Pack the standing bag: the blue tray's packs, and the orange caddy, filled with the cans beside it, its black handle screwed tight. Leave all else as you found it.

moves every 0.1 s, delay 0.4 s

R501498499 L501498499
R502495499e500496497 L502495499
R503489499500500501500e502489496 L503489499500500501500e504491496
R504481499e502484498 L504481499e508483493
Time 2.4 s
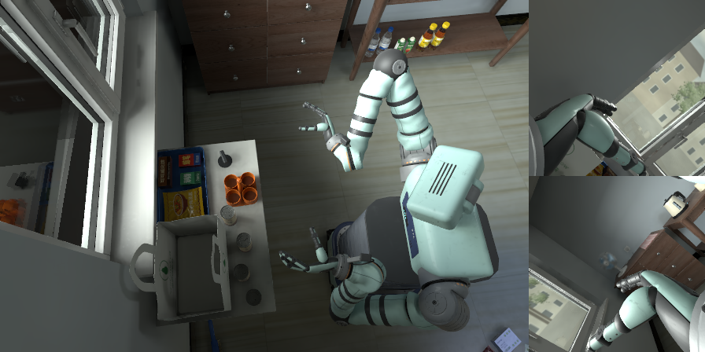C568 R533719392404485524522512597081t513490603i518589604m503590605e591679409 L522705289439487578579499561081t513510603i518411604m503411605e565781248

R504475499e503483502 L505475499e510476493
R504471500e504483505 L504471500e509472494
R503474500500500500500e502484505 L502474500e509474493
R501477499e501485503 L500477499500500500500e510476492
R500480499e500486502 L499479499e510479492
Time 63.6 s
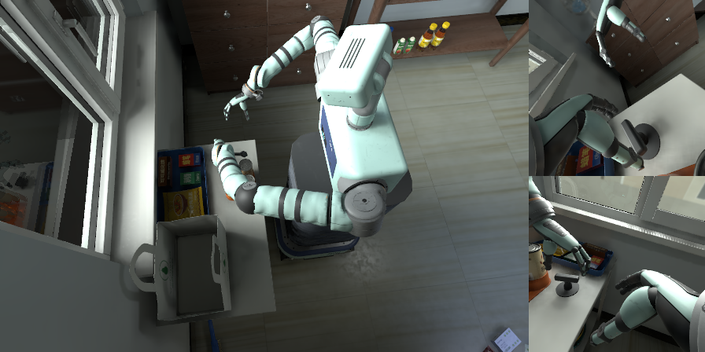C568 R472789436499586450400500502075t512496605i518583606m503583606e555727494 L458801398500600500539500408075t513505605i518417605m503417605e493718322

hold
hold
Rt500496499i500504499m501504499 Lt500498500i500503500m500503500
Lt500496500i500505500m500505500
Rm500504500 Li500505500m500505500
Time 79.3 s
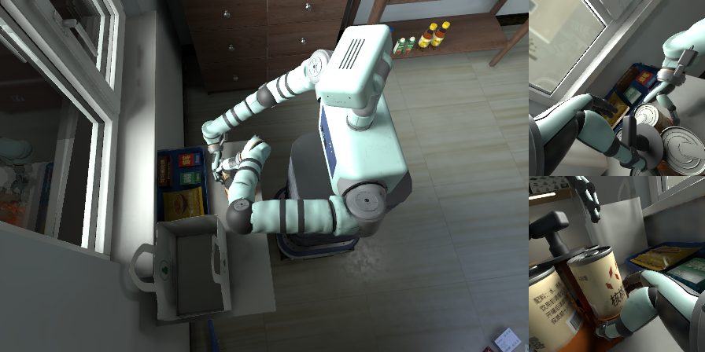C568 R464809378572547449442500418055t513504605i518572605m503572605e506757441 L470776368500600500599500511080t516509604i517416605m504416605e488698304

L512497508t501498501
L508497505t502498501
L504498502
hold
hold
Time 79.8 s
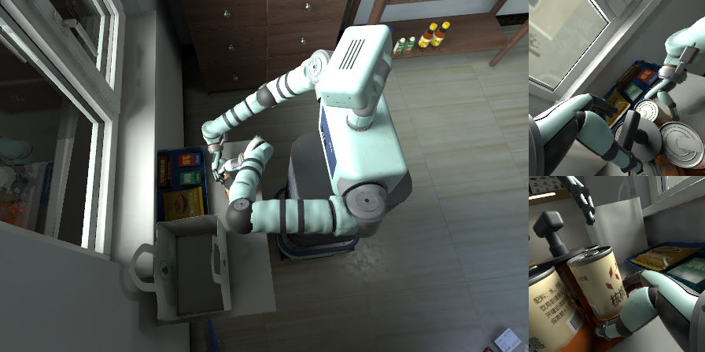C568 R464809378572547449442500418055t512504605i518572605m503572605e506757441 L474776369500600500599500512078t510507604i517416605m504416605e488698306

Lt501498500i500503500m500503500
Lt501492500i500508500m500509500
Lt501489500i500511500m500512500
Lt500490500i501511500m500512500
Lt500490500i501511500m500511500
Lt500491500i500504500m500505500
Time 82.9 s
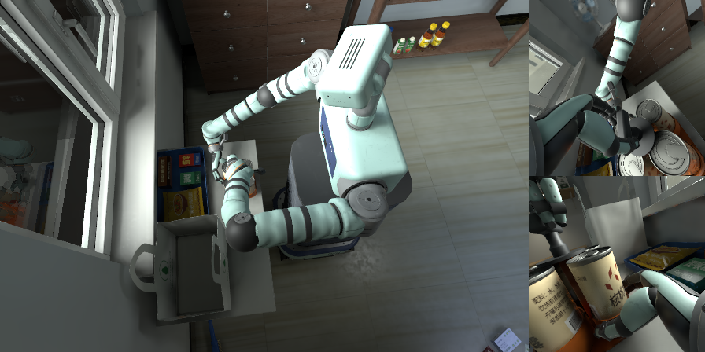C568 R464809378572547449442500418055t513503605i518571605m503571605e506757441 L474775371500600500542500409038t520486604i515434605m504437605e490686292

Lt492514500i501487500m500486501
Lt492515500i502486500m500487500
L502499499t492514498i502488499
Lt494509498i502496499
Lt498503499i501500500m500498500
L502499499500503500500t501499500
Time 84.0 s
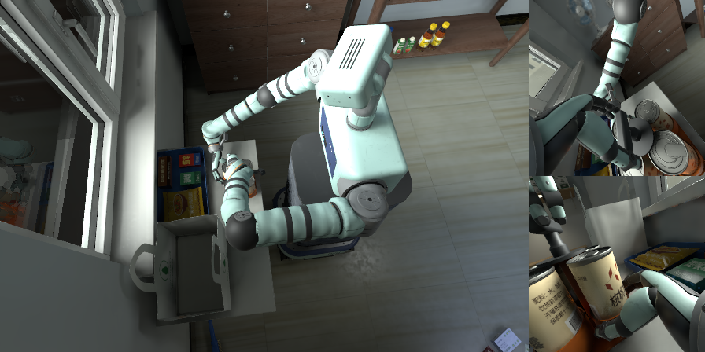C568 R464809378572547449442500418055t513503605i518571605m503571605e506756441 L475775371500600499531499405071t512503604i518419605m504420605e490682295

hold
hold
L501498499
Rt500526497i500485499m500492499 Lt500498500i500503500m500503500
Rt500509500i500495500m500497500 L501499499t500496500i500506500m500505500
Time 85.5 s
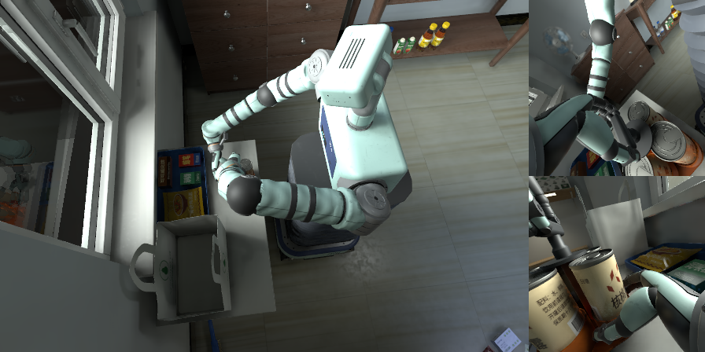C568 R464809378572547450443500418070t512497604i518580606m503579606e506756442 L475775371499600499505500400057t513496605i518427605m503426605e491671310

R494493504
R487489510 L501497499
R484486513501501501500 L501491499
R484484515502504502500 L501483499
R490481520504508505500 L502472500
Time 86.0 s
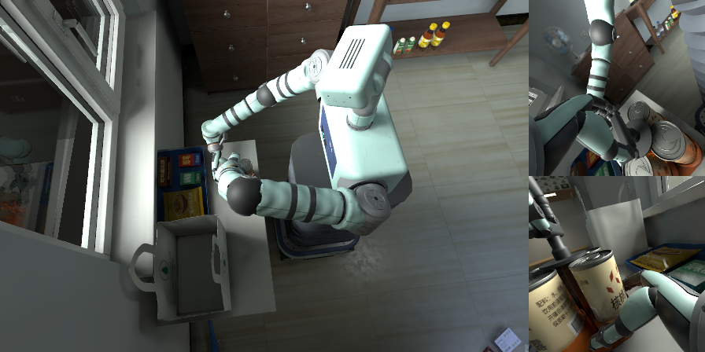C568 R463807378572547450443500418081t512492604i518586605m504587605e505756442 L475775371499600500505500400056t513495605i517427605m503426605e491671310

R498478524506512508500 L503460500
R503477525507514509500 L502457499
R503478524507514509500 L499459496
R502481521507514509500 L488461489
R501482519507514509500 L478461482e514479502
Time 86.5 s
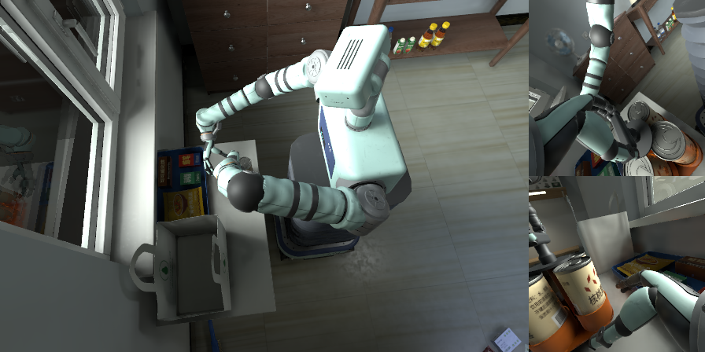C568 R455799388563555445434501425081t512492604i518586605m504587605e508753454 L474766371499600500505500400056t513495605i517427605m503426605e495661312

R501483519507514509500 L472461478e508487492
R501483518507513509500 L468461477e504493487
R502482519507513509500 L466461478500500500500e501497485
R502482520507514509500 L466462479e498502484
R502481521506513508500 L467461480e496505483
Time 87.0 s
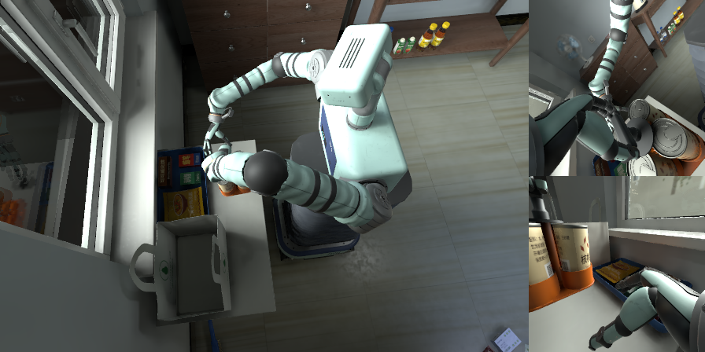C568 R455790401535573441416497446081t512492604i518586605m504587605e522747474 L466746364500600500505500400056t514495605i517427605m503426605e503647312

R502482520506512508500 L468461479e493509483
R502484516506510507500 L469459476t500467494m501512498e492511482
R502487512505508506500 L473461472e492513481
R502492507503506504500e508499503 L479464465e494513477
R502496503502504503500 L486468459e496512473
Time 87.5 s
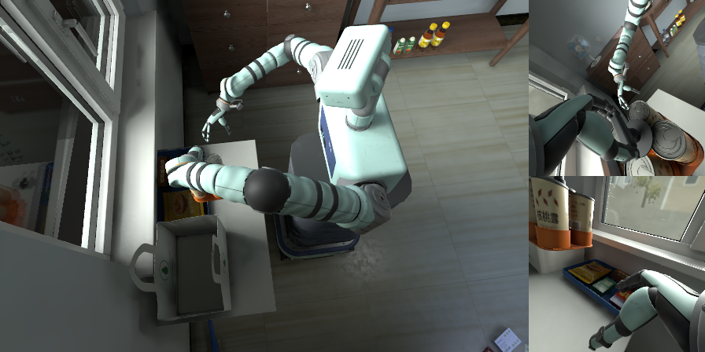C568 R454781412508584446406488467081t512492604i518586605m504587605e533738486 L447727353500600500505500400056t513495605i517427605m503426605e503648302

L494475453500501501500e500511469
L500483449e503510469
L504489447e506506473
L506493447e507507474
L507496448e506510474
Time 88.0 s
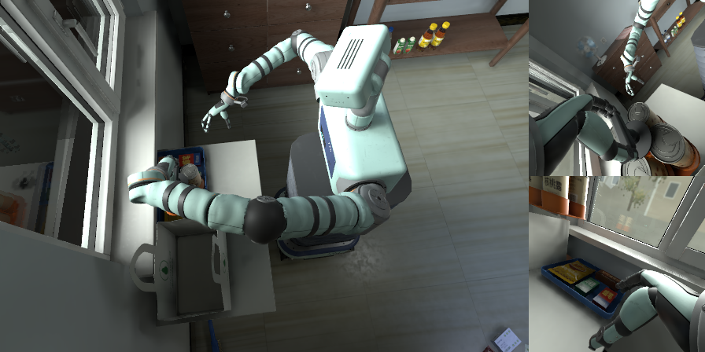C568 R454778417497587450404483476081t512492604i518586605m504587605e537737487 L435711332500600500504500400056t512495605i518427605m504426605e502653287

L509498448t503467494e507510475
L510499449e508508479
L510500450e505510482
L509501451e504514483
L509502454e502513487
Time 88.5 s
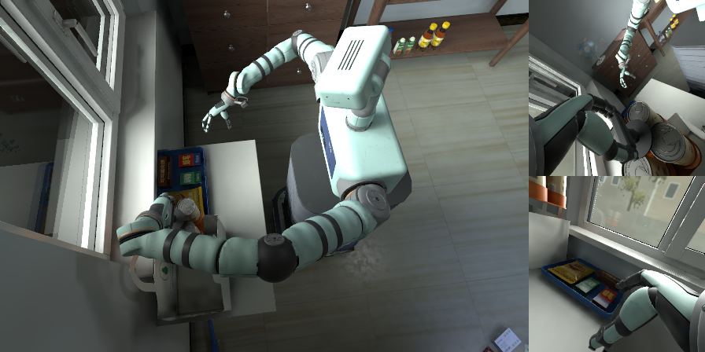C568 R454778416497587450404483476081t512492604i518586605m504587605e537737487 L437710303499600500504500400056t512495605i518427605m504426605e508657270

L508501462
L507500470
L505499480
R502498501 L504498488
L503496496
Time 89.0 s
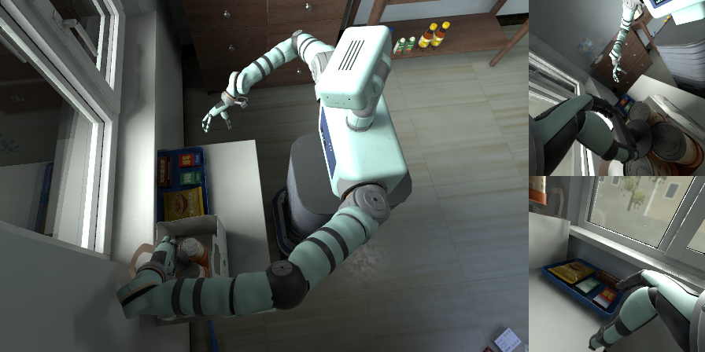C568 R454778416497587450404483476081t512492604i518586605m504587605e537737487 L441713276500600500504500400056t512495605i518427605m504426605e512663260

hold
L503494502
hold
hold
Lt503467494m500512498
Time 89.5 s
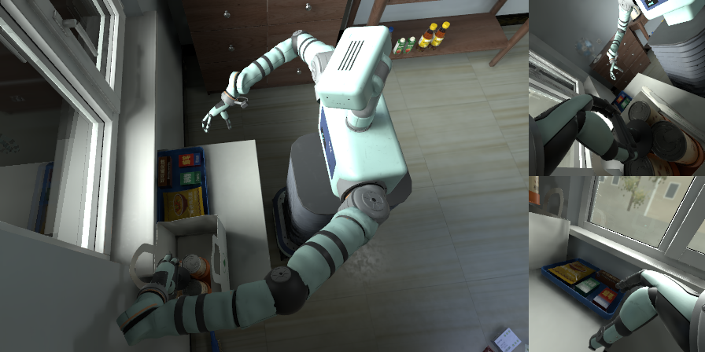C568 R454778416497587450404483476081t512492604i518586605m504587605e537737487 L442715269500600500504500400056t512495605i518427605m504426605e512665259

R502498501 L503495502
R502498502 L503494504
hold
L503494502
hold
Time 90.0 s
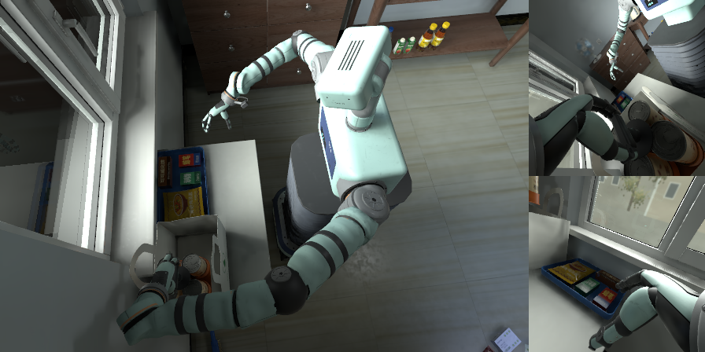C568 R454778416497587450404483476081t512492604i518586605m504587605e537737488 L442715269500600500504500400056t513495605i518427605m504426605e512665259

hold
hold
hold
hold
hold
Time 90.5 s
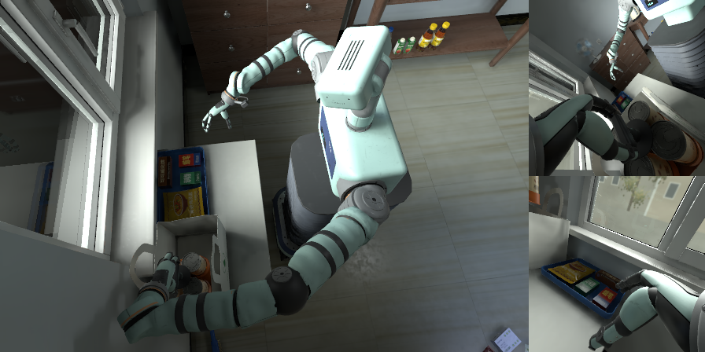C568 R454778417497587450404483476081t512492604i518586605m504587605e537737488 L442715270500600500504500400056t513495605i518427605m504426605e512665259

hold
L503506501
L503519501
L502529501
L502536500499500501500
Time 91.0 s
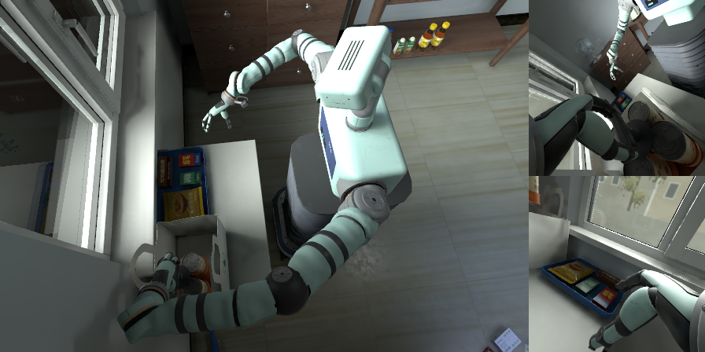C568 R454778417497587450404483476081t512492604i518586605m504587605e537737488 L442715270500600500504500400056t513495605i518427605m504426605e512665259

L503541498
L503542497
L503542496500501501500
L503542495
L503542495
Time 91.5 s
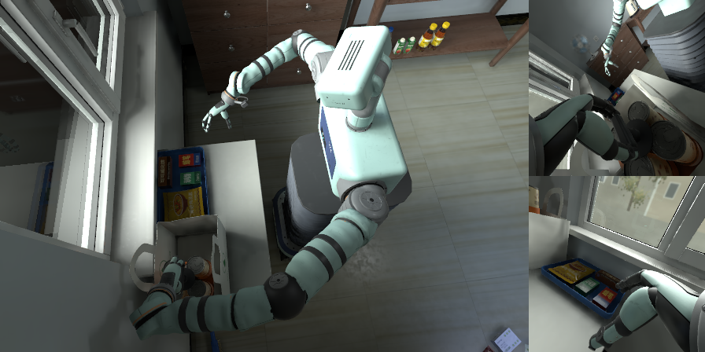C568 R454778417497587450404483476081t512492604i518586605m504587605e537737488 L442734269499600499504499400056t513495605i518427605m504426605e511673256

L503540495e490528505
L503532496e491524506
L503524497e493521505
L503518499e494519504
L502513500e494516505
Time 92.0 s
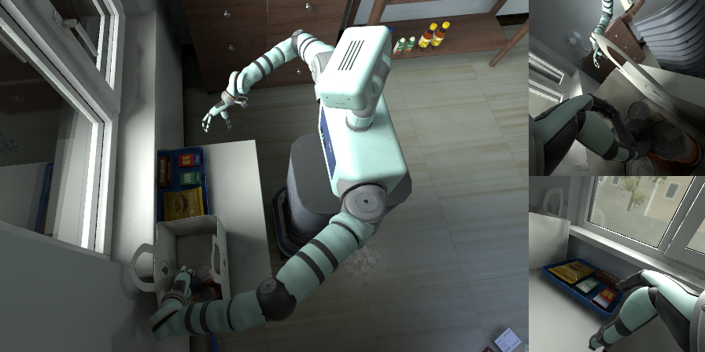C568 R454778416497587450404483476081t512492604i518586605m504587605e537737488 L443761266499600499503499400056t513495605i517427605m504426605e507688256

L502508501e495512504
L502504502e497508503
L502499501e497504503
hold
hold
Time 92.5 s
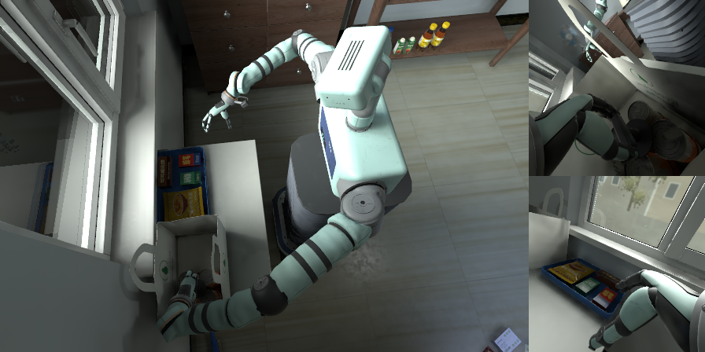C568 R454778416497587450404483476081t512492604i518586605m504587605e537737488 L443774265499600499503499400056t513495605i518427605m504426605e505698258

hold
Lt501467494
hold
L501494501
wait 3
L502498501t500483499i500512499m500506499
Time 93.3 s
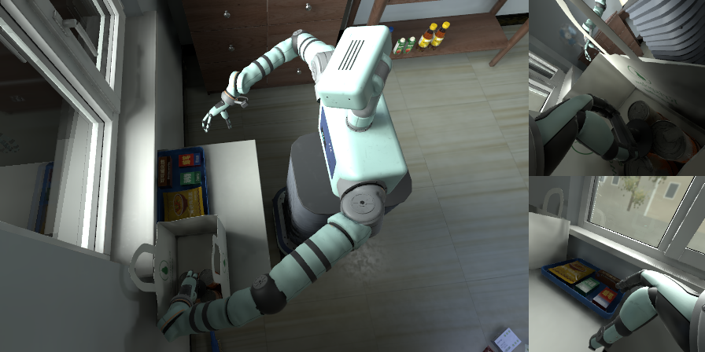C568 R454778417497587450404483476081t512492604i518586605m504587605e537737488 L443775265499600499503499400056t513495605i517427605m504426605e505698258

Lt499500500i500500501m500501500
L502497501t500501500i500499500m500499500
Lt500501500i500498500m500498500
Lt500501500i500498500m500497500
Lt500501500i500497500m500497500
Lt500506500i500494500m500494500
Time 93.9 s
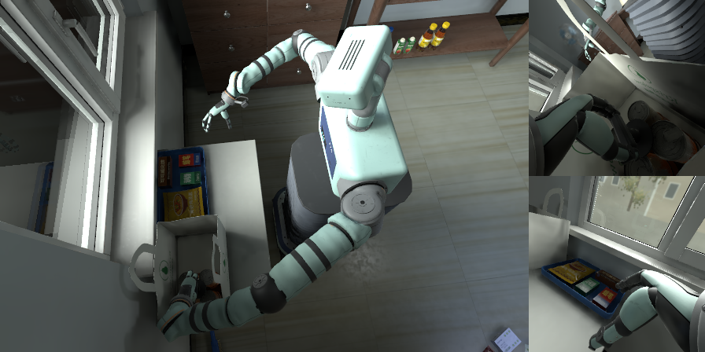C568 R454778417497587450405482476081t512492604i518586605m504587605e537737488 L443775265498600499503499400059t513497605i518426606m503426605e504699259

Lt500505500
Lt500503500i500496500
hold
L502492500t500499500
L502481500
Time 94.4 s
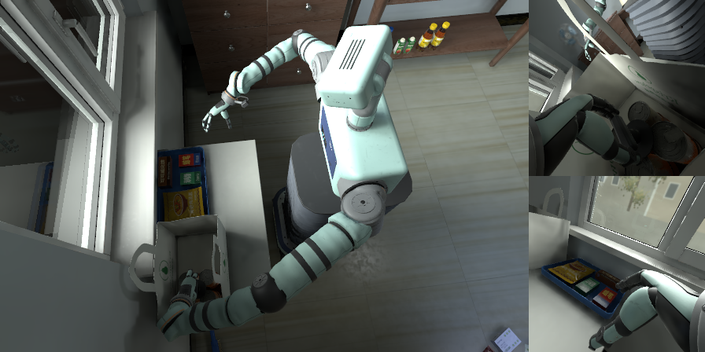C568 R454778417497587450405482476081t512492604i518586605m504587605e537737488 L443775265499600499503499400071t513503605i518420606m503420606e504699259

L502470500
L502462500
L504461499501497500500
L507468496503492499500
L513476491505488499500
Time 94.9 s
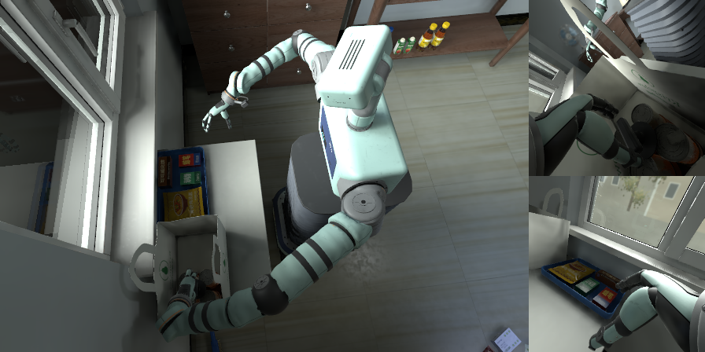C568 R454778417497587450405482476081t512492604i518586605m504587605e537737488 L443768265498600499503499400072t513503605i518418606m503419605e506693257

L521483484506485499500
L528488481506483499500
L532490480506483499500
L533492481506483499500e538489480
L533495484507483499500
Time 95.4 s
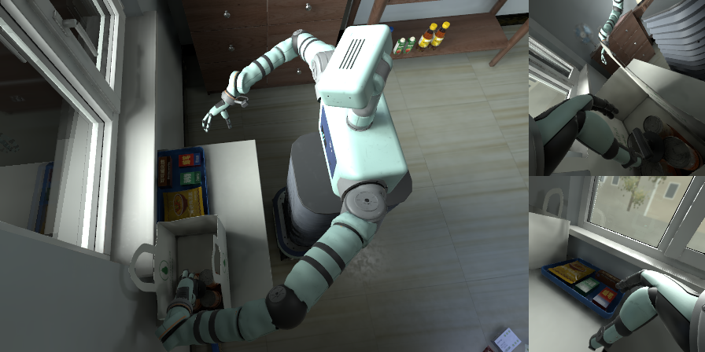C568 R454778417497587450405482476081t512492604i518586605m504587605e537737488 L449753261499600504520505402072t513503605i518418606m503419605e517681248

L532497487507483498500
L531499488506483498500
L530501491506483499500
L529503494506483499500
L527506497506483499500
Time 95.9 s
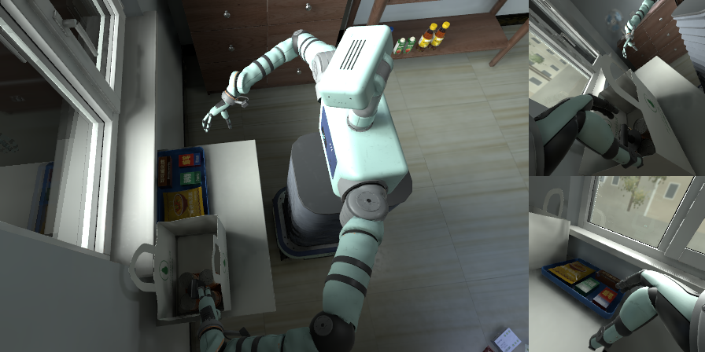C568 R454777417497587450405482476081t512492604i518586605m504587605e537737488 L466750252497599515552515416072t513503605i518418606m503419605e539676237

L525509500506483499500
L523511503507483499500
L521514506507483499500
L519517509506483499500
L517520512506483499500
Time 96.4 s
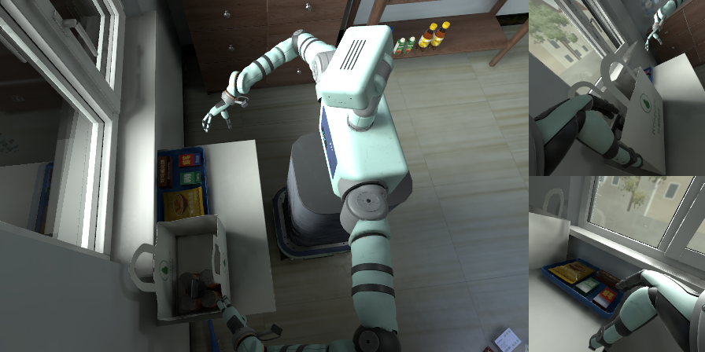C568 R454777417497587450405482476081t512492604i518586605m504587605e537737488 L481753249492597525577522439072t513503605i518418606m503419605e560676233

L515523514506483499500
L514527517506483499500
L511529519506483499500
L509531520506483499500e485516496
L507533521505484499500
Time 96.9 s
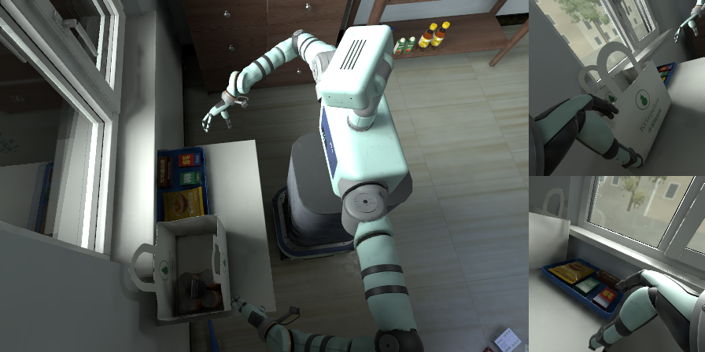C568 R454777417497587450405482476081t512492604i518586605m504587605e537737487 L490764255485593533592525471072t513503605i518418606m503419605e568677232

L505536522505483499500
L503538523505482499500
L502538522505482499500
L501533519504484499500
L501525514503487500500
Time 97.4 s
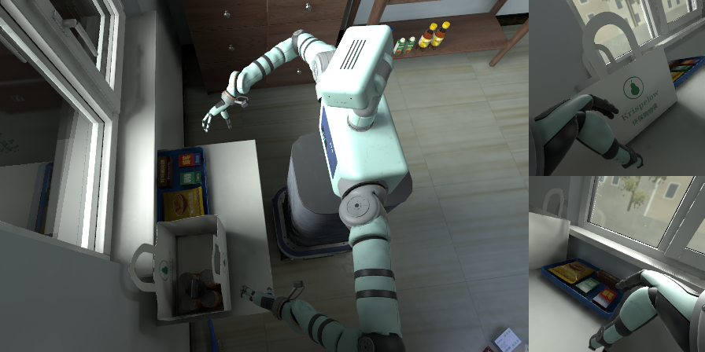C568 R454777417497587450405482476081t512492604i518586605m504587605e537737487 L494783267476590537597524504072t513503605i518418606m503419605e558687231

L500516509503489500500
L500507505502492500500
L500501502501496500500
L500499501
hold
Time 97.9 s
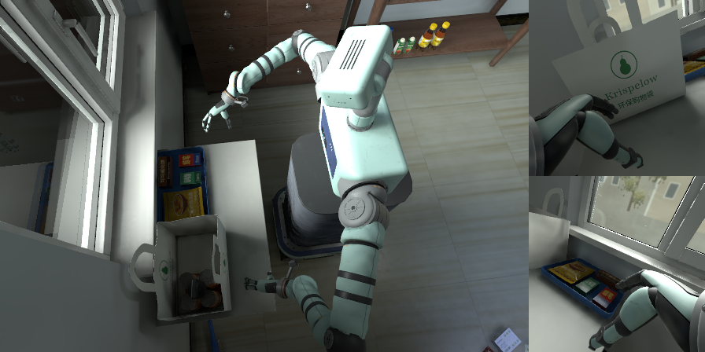C568 R454778417497587450405483476081t512492604i518586605m504587605e537737487 L495799276467587537592521532072t513503605i518418606m503419605e546704232

hold
L501499500
hold
hold
L500499500
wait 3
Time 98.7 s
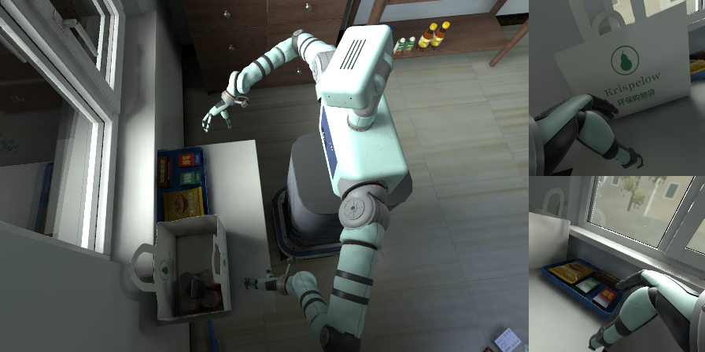C568 R454777417497587450405482476081t512492604i518586605m504587605e537737487 L494800276466587537591521535072t513503605i518418606m503419605e545706233

L501499500 B501505500
B503517500
B506531499
B508542499
B509551499
B510557499
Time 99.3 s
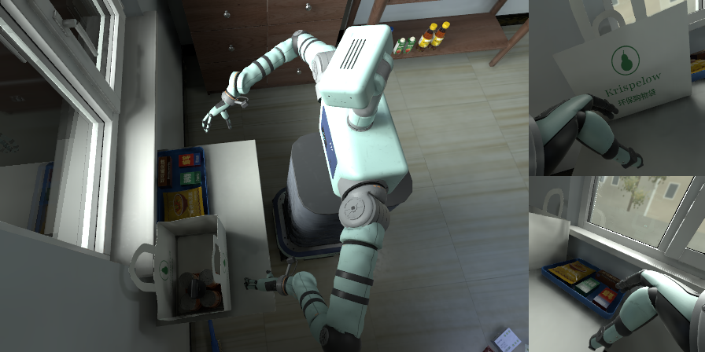C568 R454778415497586450405482476081t512492604i518586605m504587605e537737484 L494800274466587536591521535072t513503605i518418606m503419605e545706229

B511558499
L501498501 B510555499
B509549499
B507540499
B505529499
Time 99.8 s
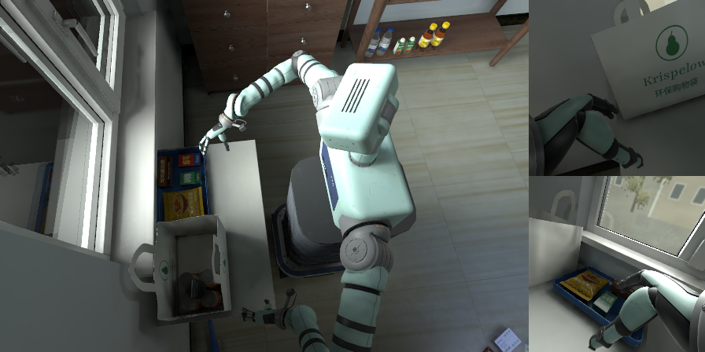C568 R453777382496587450404483476081t512492604i518586605m504587605e536737456 L492801241466587537591521535072t513503605i518418606m503419605e543706201

B503515500
hold
hold
hold
hold
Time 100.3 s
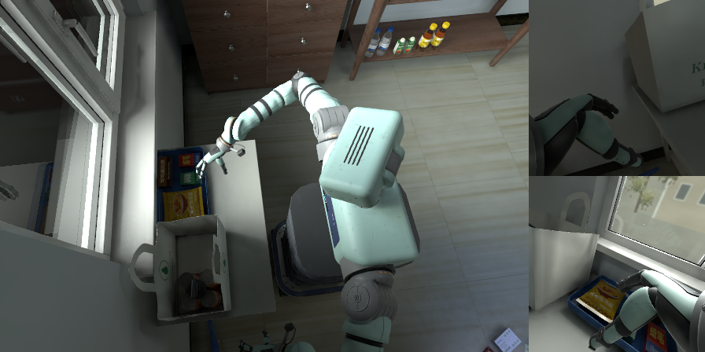C568 R452777365496587451404483477081t512492604i518586605m504587605e535737437 L491801224466587537592520535072t513503605i518418606m503419605e541706182

hold
hold
hold
hold
hold
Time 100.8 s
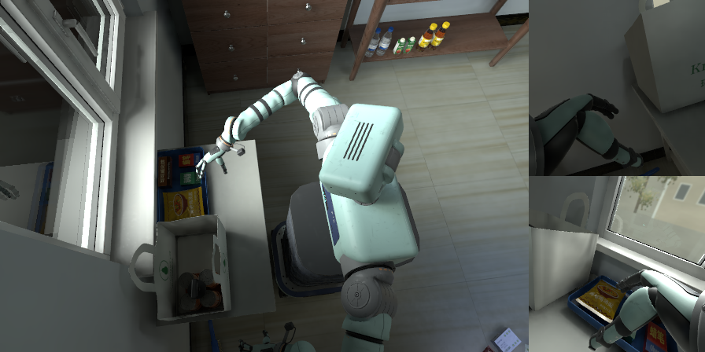C568 R452777367496587450404482477081t512492604i518586605m504587605e535737437 L491800226467587537592521535072t513503605i518418606m503419605e541706182

Rt501501501
R500499500502497502500t500506501i500497500m500495500
R498500500503493504500t500506501i500497500
R494502502505489505500i500498500
R490504504507487507500t500502500i500501499m500497500
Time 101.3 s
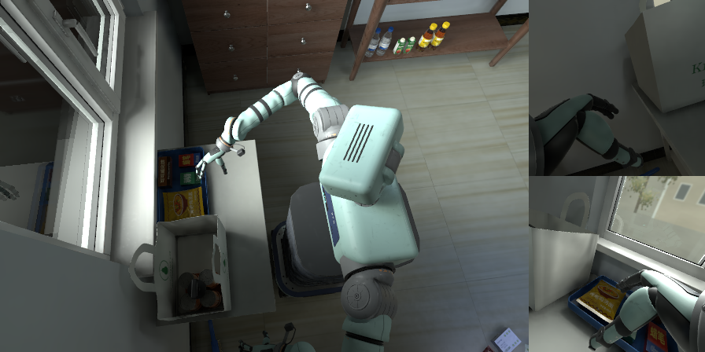C568 R452778367496587450404482477081t512492604i518586605m504587605e535737437 L491800226467587537591521535072t513503605i518418606m503419605e541706182

R488505505507486508500
R488504505507485507500t500499500i500505498m499500500
R489504504508485507500t500506501i500503499m500498500
R490505504508485508500t500500499i500506498m500499500
R490504504507485508500t500500499i500503499
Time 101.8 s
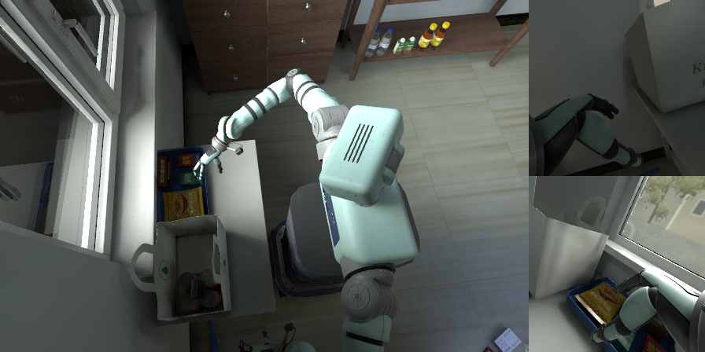C568 R447780368496591458414476456070t513498605i517579607m504581605e528733437 L491801226467587537592521535072t513503605i518418606m503419605e541706182

R490504504508485508500t500497499i500503498
R491504503508485508500i500503498
R491504503507485508500
R492504503507485508500
R492504503508485508500i501502498
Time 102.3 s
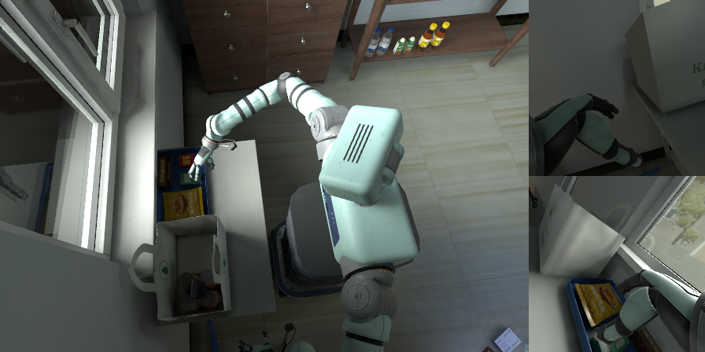C568 R441783371493595470434473429069t513499604i517579607m503580605e521735434 L491800226467587537591521535072t513503605i518418606m503419605e541706182

R492504503508485508500
R491504503508485508500
R491504503508485508500i500501499
R491504504508486507500
R490505504508486507500
